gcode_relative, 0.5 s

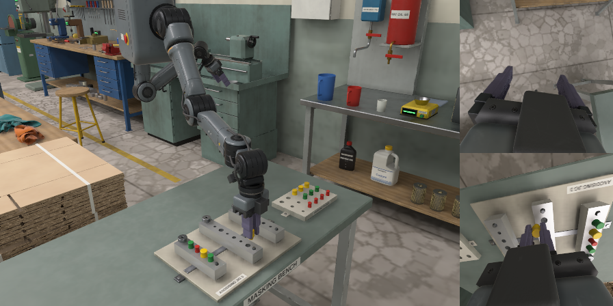R 33 -826 903, 0 0 -100, -95 -32 0, 17. L 429 201 1084, 56 0 -83, 0 -100 0, 94. Base. Camera -405 -1616 1526, 40 83 -39, 90 -44 -2

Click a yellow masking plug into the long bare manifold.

T1 G91 G1 X-13.8 Y-10.6 Z-3.6 A0.1 B-0.2 C0.1 S0.0
